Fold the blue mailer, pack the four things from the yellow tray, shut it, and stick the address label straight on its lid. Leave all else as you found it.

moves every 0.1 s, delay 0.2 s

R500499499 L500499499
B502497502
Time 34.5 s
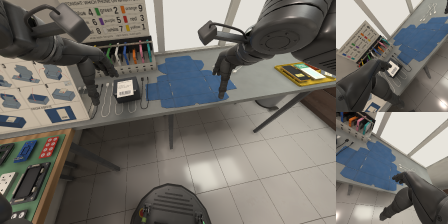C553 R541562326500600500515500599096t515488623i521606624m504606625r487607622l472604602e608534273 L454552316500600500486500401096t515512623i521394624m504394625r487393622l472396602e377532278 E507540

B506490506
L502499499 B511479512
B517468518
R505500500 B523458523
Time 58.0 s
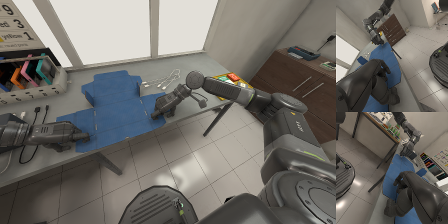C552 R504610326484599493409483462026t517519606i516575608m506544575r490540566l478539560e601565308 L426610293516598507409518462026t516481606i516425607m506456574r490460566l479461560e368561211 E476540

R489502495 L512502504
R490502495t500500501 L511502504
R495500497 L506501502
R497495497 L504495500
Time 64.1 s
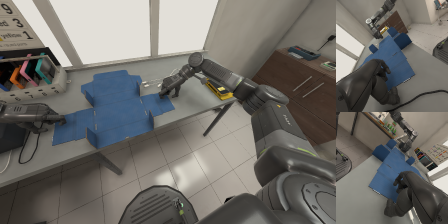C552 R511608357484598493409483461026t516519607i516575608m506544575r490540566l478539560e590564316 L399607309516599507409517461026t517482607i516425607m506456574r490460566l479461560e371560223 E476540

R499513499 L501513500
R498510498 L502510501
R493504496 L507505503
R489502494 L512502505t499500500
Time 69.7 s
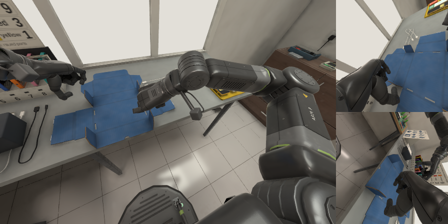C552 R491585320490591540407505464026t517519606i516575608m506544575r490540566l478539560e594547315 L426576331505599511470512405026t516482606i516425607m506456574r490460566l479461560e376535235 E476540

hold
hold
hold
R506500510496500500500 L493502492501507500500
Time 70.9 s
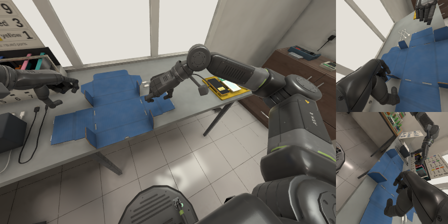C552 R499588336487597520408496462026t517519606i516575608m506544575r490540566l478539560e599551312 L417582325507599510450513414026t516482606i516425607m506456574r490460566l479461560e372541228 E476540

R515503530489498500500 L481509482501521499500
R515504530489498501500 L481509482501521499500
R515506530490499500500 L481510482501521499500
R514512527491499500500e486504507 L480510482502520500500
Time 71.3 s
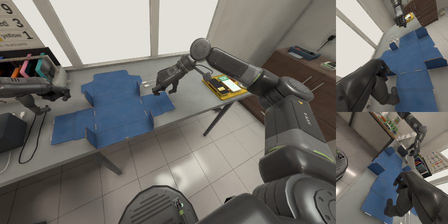C552 R505589347485599506409489461026t517519606i516575608m506544575r490540566l478539560e597554313 L409586319511599510430515430026t516482606i516425607m506456574r490460566l479461560e370546223 E476540

R512517522493499500500 L481512482502520500500
R508525514495500500500 L482522484501518499500
R504529507 L485533486500516499500
R501530502499500500500 L490541491500511500500
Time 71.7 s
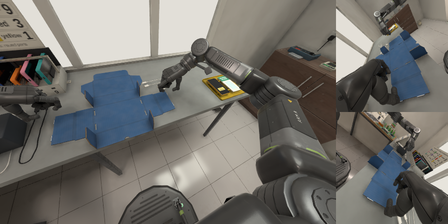C552 R510595356484599495409483461026t517519606i516575608m506544575r490540566l478539560e592556316 L402590312514599509415517450026t516482606i516425607m506456574r490460566l479461560e370551222 E476540

R501525500 L496539495e502513504
R501515499 L500527498
hold
hold
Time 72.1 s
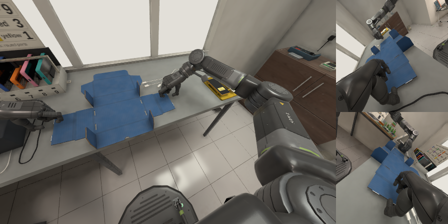C552 R511605357484598493409483462026t517519606i516575608m506544575r490540566l478539560e590561316 L399605309516598507409517461026t516482606i516425607m506456574r490460566l479461560e370557223 E476540

R500499499 L500499499
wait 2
R500504499 L501505500
R499510498 L501510500
R498514498 L502514500
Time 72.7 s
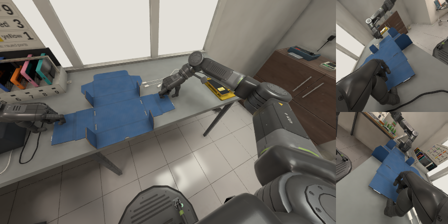C552 R511607357484599493409483461026t517519606i516575608m506544575r490540566l478539560e590562316 L399607309516599507409517461026t516482606i516425607m506456574r490460566l479461560e370558223 E476540

R497512498 L502512501
R493507496 L507508503
R489502494 L512503504
R490499495 L511501503
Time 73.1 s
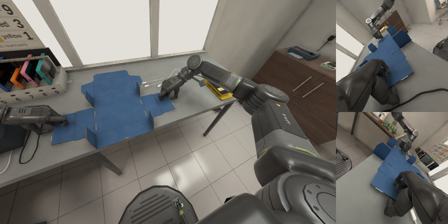C552 R510611357484599493409483461026t517519606i516575608m506544575r490540566l478539560e590564316 L399611310516599507409517461026t516482606i516425607m506456574r490460566l479461560e371560224 E476540

R495498497 L507500501
R497492498e500495501 L505494501500501499500
R496485497t499501500e500492502 L506487501
R495480497t499502500 L507480502t500498499
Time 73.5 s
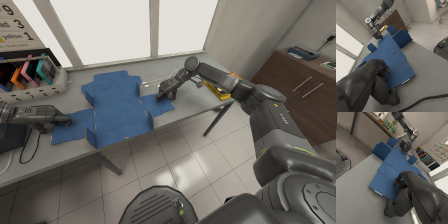C552 R507612356484599493409483462027t517517607i516575608m506544575r490540566l478539560e588564317 L401612311515599507409517461028t516483607i516425607m506456574r490460566l479461560e371560225 E476540

R495480495 L508479502t500497499e500490503
R496487496 L507485501
R497493497t499503499 Lt500497499
Lt500497499
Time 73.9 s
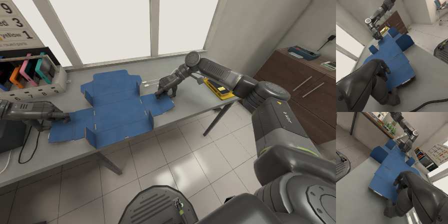C552 R507606355484599493409483462028t516517607i516575608m506544575r490540566l478539560e589561317 L403606311516599507409517462028t517483607i516425607m506456574r490460566l479461560e371558225 E476540

L503499500
Rt500504499
R497493498 L505493501
R494483497t500504499 L507482502
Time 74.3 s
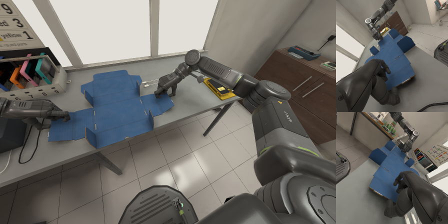C552 R506604355484599493409483462028t516517607i516575608m506544575r490540566l478539560e589560317 L403605312516598507409517462027t517482606i516425607m506456574r490460566l479461560e371557225 E476540

R489473495 L511473503t499497500
R486470493 L514469505
R484471491 L518471507
R482473490 L520472508
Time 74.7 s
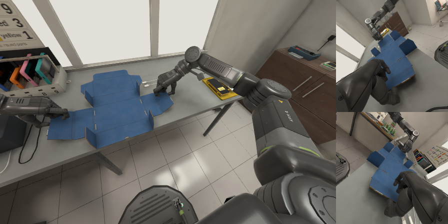C552 R504600354484599493409483462026t516519606i516575608m506544575r490540566l478539560e588559317 L404600312516598507409517462026t517481606i516425607m506456574r490460566l479461560e371555226 E476540

R479474490e489488505 L522474509
R477476489 L524476509
R475480488500502501500 L526480511500499500500e505489514
R472485487500504501500 L529485512500496499500e505490513
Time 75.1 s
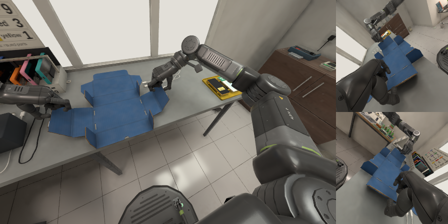C552 R498590352484599493409483462026t516519606i516575608m506544575r490540566l478539560e585555319 L411590315516598507409517462026t516481607i516425607m506456574r490460566l479461560e372552229 E476540

R472490488500507501500t500501500 L529490514501493499500
R473494488500508501500 L526494513501492498500
R482491492499507501500 L518493509501491499500t501499500
R495481497500504500500t501500501 L507487504500489500500
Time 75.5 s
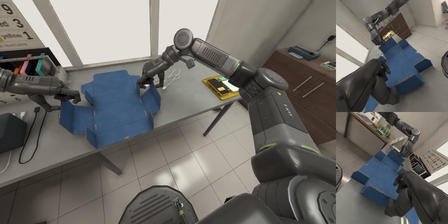C552 R488584348483598494408482466025t516520606i516575608m506544575r490540566l478539560e581552321 L420584319516598507411518458025t516481606i516425607m506456574r490460566l479461560e374548233 E476540

R506477493504501499500 L497480501500485501500
R512483480511499498500 L493476501500481501500
R513497465517498497500e526487490 L494479503499479501500
R512508456521498496500 L499486507498478501500t500500499e500482495
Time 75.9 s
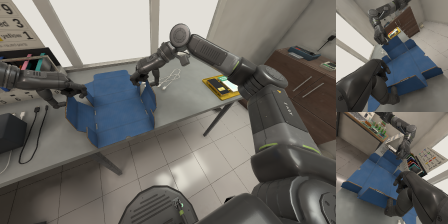C552 R484579346483598496406483471026t516519607i516575608m506544575r490540566l478539560e581550321 L424581322515598510418518446025t516481607i516425607m506456574r490460566l479461560e374546233 E476540

R511515452522498497500 L503494510498478501500t500501500e502483500
R510518452522498497500t500500499 L506499512498477501500e504482504
R509517457520498498500t500499500 L506502513498477501500
R506512466515498498500 L507501513498477501500
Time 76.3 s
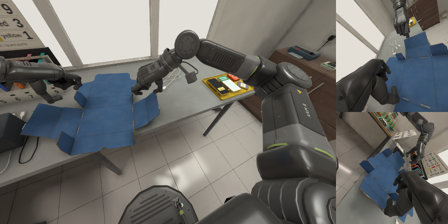C552 R488580333488597519406495466025t517519607i516575608m506544575r490540566l478539560e590545317 L423575325511599512436516425025t516480606i516425607m506456574r490460566l479461560e373540230 E476540

R504506480509499499500 L506501513498478501500
R502503490 L507501513498477502500
L506501512499479502500
L506500510499481501500
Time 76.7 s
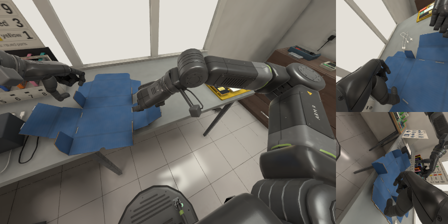C552 R490585321490591539407505464026t517519607i516575608m506544575r490540566l478539560e594544315 L425576330506599511460513409026t516481606i516425607m506456574r490460566l479461560e375533233 E476540

L504500507499487500500
L502500503500493500500
hold
hold
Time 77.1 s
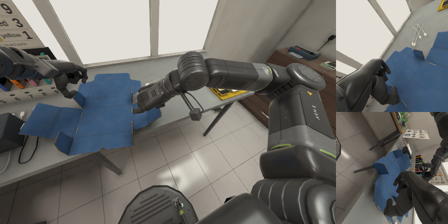C552 R491586320490591540407505465026t517519607i516575608m506544575r490540566l478539560e594544314 L427576334502599511482511402026t516481606i516425607m506456574r490460566l479461560e379529238 E476540

L500498499500500500500
hold
Lt500502504i500497506m500500504r500500501
Lt502510513i500487515m499499520r500502512l501502505
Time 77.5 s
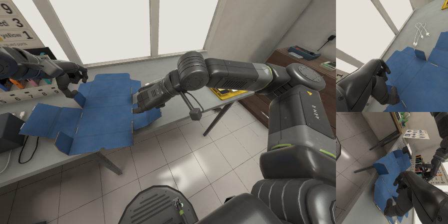C552 R491586320490591540407505465026t517519607i516575608m506544575r490540566l478539560e594544314 L427577334502599511484511402026t516481606i516425607m506456574r490460566l479461560e379529238 E476540

Lt502520516i501476516m498478541r498488541l500499525
Lt499526512i504475509m498445545r496460554l497475545
Lt498521504i505485502m499446529r497435541l492442539
Lt498511500m500461510r499444516l493442519
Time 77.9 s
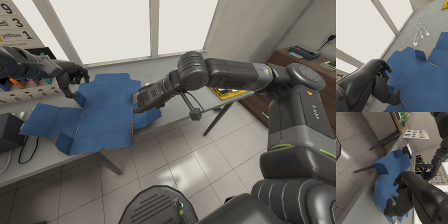C552 R491586320490591540407505465026t517519607i516575608m506544575r490540566l478539560e594544314 L427576334502599511484511402044t518491619i516410622m505454596r490462582l480464568e379529239 E476540

Lt499505499i502498500m500482500r501474501l496461498
Lr501489498l499482493
hold
hold
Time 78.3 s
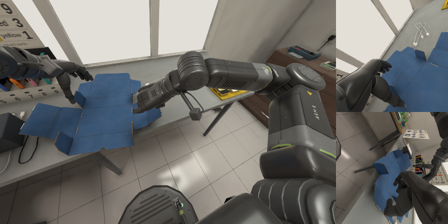C552 R491586320490591540407505464026t517519607i516575608m506544575r490540566l478539560e594544314 L427576334502599511484511402096t516511623i521395624m504398626r487398623l472404606e379529239 E476540

R484501482500506500500
R468504464500512500500
R456509451500516500500
R459513455501516500500
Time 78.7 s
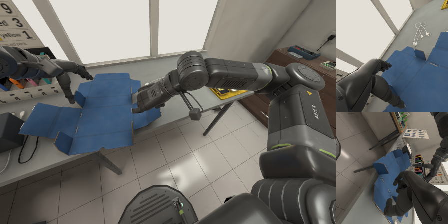C552 R490586319491591540406505466026t517519607i516575608m506544575r490540566l478539560e593544315 L427576334502599511484511402096t515513623i521394624m504394625r488393622l472396602e379529239 E476540

R472516469500511500500
R487517484
R498512496
L502499499
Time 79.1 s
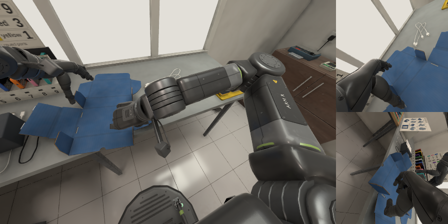C552 R475590304499591541401506484026t517519607i516575608m506544575r490540566l478539560e569543324 L427577334502599511484511402096t515513623i521394624m504394625r488393622l472396602e379529239 E476540

hold
hold
hold
R501511499t500505500i501495500
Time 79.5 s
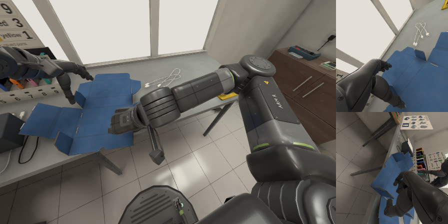C552 R474594303499591541401506485026t517519607i516575608m506544575r490540566l478539560e567545325 L427576334502599511484511402096t515513623i521394624m504394625r488393622l472396602e379529238 E476540

R502522499501500501500e501513500
R502523499i501495500
R502513500i500495500
R501504499i500495500
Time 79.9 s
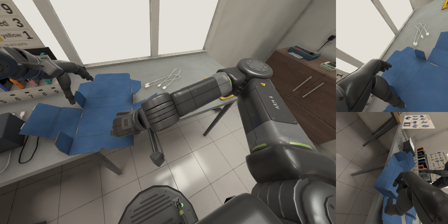C552 R475599303499591541401505485020t517522607i517571608m506544575r490540566l478539560e567548325 L427577334502599511484511402096t515513623i521394624m504394625r488393622l472396602e379529239 E476540

Rt500502500i500495500
Rt501503500i501495500
Rt501504500i501495500
Rt501504500i501495500
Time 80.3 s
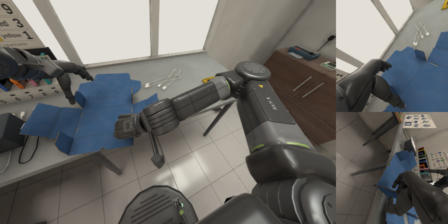C552 R475601303498591541401505485015t517525607i517566608m506544575r490540566l478539560e568550325 L427577334502599511484511402096t515513623i521394624m504394625r488393622l472396602e379529239 E476540

Rt500504500i500495500
Rt500503500i500495500
Rt500504500i500495500
Rt500504500i501494500
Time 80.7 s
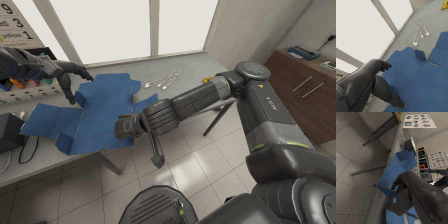C552 R475601303498591541401505485007t517529607i518560608m506544575r490540566l478539560e568550325 L427577334502599511484511402096t515513623i521394624m504394625r488393622l472396602e379529239 E476540

Rt500504499i501494499 L501499500
Rt500504499i501495499 L502500505500497498500e503498505
Rt500504499 L503502511500495496500e505499509
L503503515499493494500
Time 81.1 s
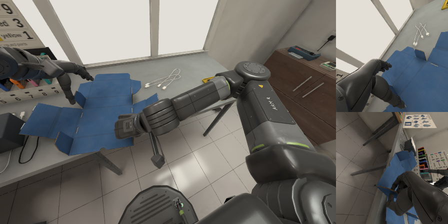C552 R475601303498591541401505485000t517534607i519553608m506544575r490540566l478539560e568550325 L427577334502599511484511402096t515513623i521394624m504394625r488393622l472396602e379529239 E476540

R501499501t500502498i500497498m500500499r500500499l501500499 L503504516500493493500
R506500506500498500500t501506496i501493495m500500497r500500497l501500497 L504504515500493493500
R511499513500497500500t501509494i502490493 L504504515500493494500
R516498518500495500500i502491494m500500497r500500497 L504503515500493494500
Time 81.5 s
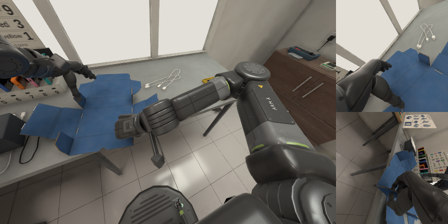C552 R475602303498591541401505485000t517536606i519552608m506544574r490540566l479539559e568550325 L428579340509599510494511401096t515513623i521394624m504394625r488393622l472396602e381529242 E476540

R516498519500494500500t501510495i502490494m500500497r500500497l500500498 L504503515500493494500
R516499519500494500500m500500497l501500498 L503504515500493493500
R515499518500495500500m500500497r500500497l501501498 L503503515500493494500
R515499518500495500500m500500497r500500497l500501498 L503504515500493494500
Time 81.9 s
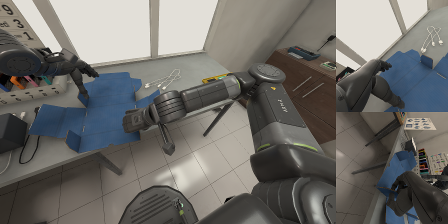C552 R480602309496591541403505478000t518536606i520550607m506544571r490540562l479540556e577549322 L430580346516598511503510401096t515513623i521394624m504394625r488393622l472396602e383531247 E476540

R515499518500494500500 L504503515500493494500
R515499519500494500500m500500497r500501497l500500498 L503503515501493493500
R515499519500495500500 L503503515501493494500
R513499516500496500500m500500497l500501498 L503504512500494495500e507503510
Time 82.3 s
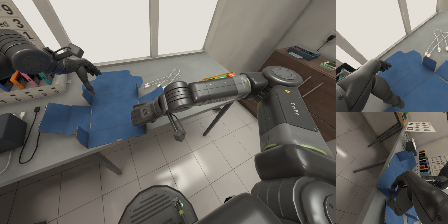C552 R486602316493591540404505471000t518536606i520550607m506545569r491540559l479541554e587549319 L431582352523597512513509401096t515513623i521394624m504394625r488393622l472396602e386533251 E476540

R510498512500496500500 L502502509500495496500e506501508
Rm500500497r499501499 L501500505e504500505
R502498502
L500499499
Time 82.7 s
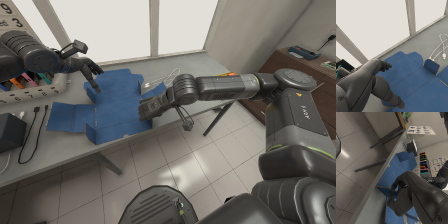C552 R490601322490591540406505466000t518536606i520550607m506546566r491541557l478541552e593548315 L433583356528595514521508403096t515513623i521394624m504394625r488393622l472396602e388534254 E476540

R500500499m500499498r500501499l500500499
hold
hold
hold
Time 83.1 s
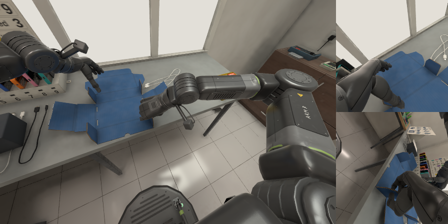C552 R490601322490591540406505465000t518536606i520550607m506546563r490542556l478542551e594548315 L433583357528595514521508403096t515513623i521394624m504394625r488393622l472396602e389534255 E476540

hold
L505521503500502500500
L508544507500503500500
L508562507e507531514
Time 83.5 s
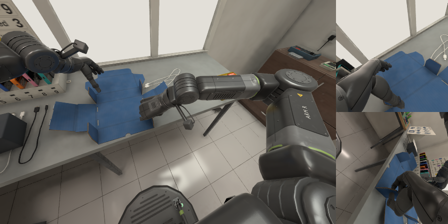C552 R490601322490591540406505465000t518536606i520550607m506545563r490542556l478542551e594548315 L433583357528595514521508403096t515513623i521394624m504394625r488393622l472396602e389534255 E476540

R500499500 L504557504e505528510
R502498500501502500500 L501542500e503520506
R504498502500503499500e502497499 L501526498e502514503
R502495509494503497500e495493502 L500511498
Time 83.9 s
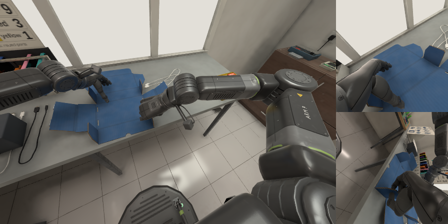C552 R490601322490591540406505465000t518536606i520550607m506545563r490542556l478542551e594548314 L435604359529595513519508402096t515513623i521394624m504394625r488393622l472396602e390543259 E476540

R497492515487503495500e488491506
R492491520483502494500 Lt498498501
R490491522483501494500 Lt497498500
R490493523483501494500
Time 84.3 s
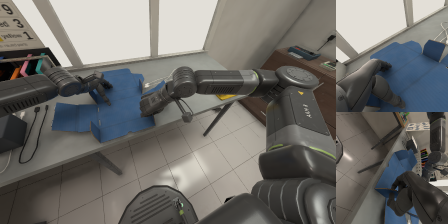C552 R491600326495595531405505468000t517536606i520550608m506545563r490542556l478542551e593547316 L435607359529595513519507402096t517513623i521394624m504394625r488393622l472396602e391546260 E476540

R489496523482501494500 Lt496500500
R489499522482501494500
R488502522481501493500 Lt497503499
R489505521481502493500
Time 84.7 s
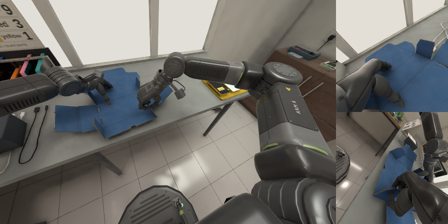C552 R488599334503600508405505468000t516535606i520550608m506545563r490542556l478542551e584547320 L435607359529595512519507402096t514511623i521394624m504394625r488393622l472396602e391546260 E476540

R489508520481502493500e462508510
R491511517483502494500e465509508 L501506498502500500500t503501500
R493515514487501495500e471510505 Lt505501500
R496515509492501496500 Lt506502500
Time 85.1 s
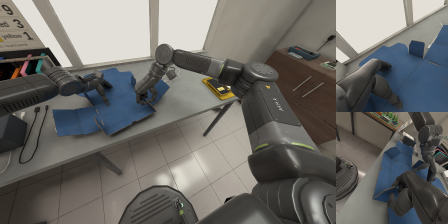C552 R485600340510598484405505468000t516535605i520551609m506545563r490542556l478542551e572550324 L435607360529595512518507402096t510511623i521394624m504394625r488393622l472396602e391546260 E476540

Lt506502500
Lt506501500
hold
hold
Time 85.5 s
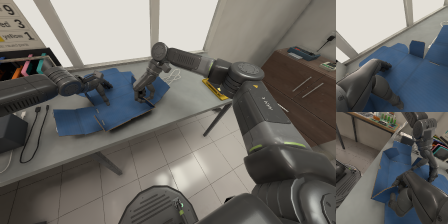C552 R483601343513596474405504468000t514536604i520551608m506546563r490542556l478542551e564551326 L435607360529595512518507402096t513513623i521394624m504394625r488393622l472396602e391547261 E476540

Lt504498501
Lt503497501
Rt503506498i501494496 Lt502496501
Rt500501500i500499500m500500501 Lt501496501
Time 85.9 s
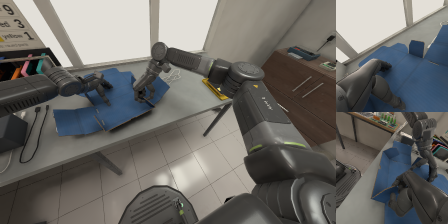C552 R483601343513596475405505468000t514536604i520551608m506546563r490542556l478542551e564551326 L435607360529595513518507402096t517515622i521394624m504394625r488393622l472396602e391547261 E476540

Rt500499500i500501500m500500501 Lt500495502
Rt500498500i500501500m500500501 Lt500494502
R504509500499500499500t500496501i500501499m500500501 Lt499493502
Rt500496500i500502499 Lt499493502
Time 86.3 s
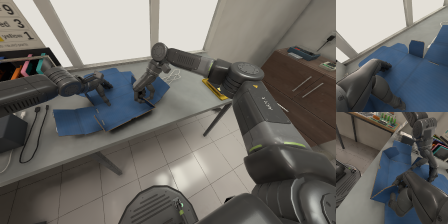C552 R483602343513596475405505468000t514536604i520553609m506546562r490542556l478542551e564551326 L435607360529595513518507402096t517516622i521394624m504394625r488393622l472396602e391547260 E476540

Rt501492501i499511499m500498504r500498502l500499501 Lt499492503
Rt501488502i498519498m500497508r500498506l501498505 Lt498491503
Rt500484504i497525497m500498507r500499505l500499504 Lr499501500
Rt499489502i497513499r500500504l500499503 Lt497490503
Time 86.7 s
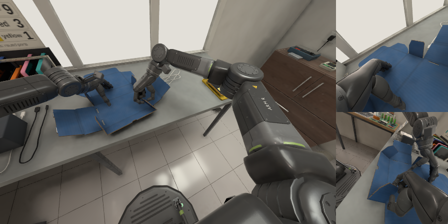C552 R484603343514596474405505468009t514529605i519560608m506545565r490541557l478541551e564552326 L435607359529595513518507402096t517515622i521394624m504394625r488393622l472396602e391547260 E476540

Rt500496500i499503501m500500504r500500502l500500502
Rt502501498r500500502 Lt497489503r500501500
Rt502502499m500500503r500500502l501500502
Ri500499500r500500502 Lt497488503
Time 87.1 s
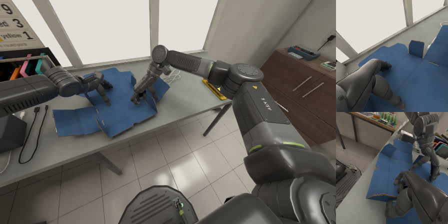C552 R484604343514596474405505468029t514516607i516577608m506544572r490540562l478540556e564552325 L435607359529595513518508402096t516515622i521394624m504394625r487393621l472396602e391546260 E476540

R502490496503500501500m500500501r500500502l500500502 Lr500501500
R505468488508500503500r500500502l500500502 Lt497488503
R506451479510504504500r500500502 Lt497487503
R504450473506513504500e535473491
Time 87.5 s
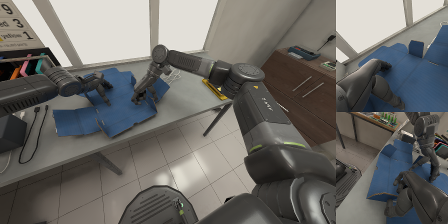C552 R484602342513596476405505468027t516518607i517575608m506544574r490540565l478540558e565552325 L436607359530595512518507402096t516515622i521394624m504394625r487393621l472396602e391546260 E476540

R499463471499521502500e529478491 Lt497486504
R496477474492527501500e523485492
R493487476488529501500e519491493 Lr500499500
R493491478486530501500 Lt497487503
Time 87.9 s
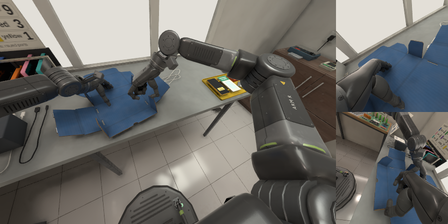C552 R485586333506598480401503486027t516518607i517575608m506544574r490540566l478540559e577543322 L436607359529595512518507402096t515513623i521394624m504394625r487394621l472396602e391546260 E476540

R493491478486529501500
R493491478486529501500
R493492479488527501500 Lt497487503
R495494484491521500500
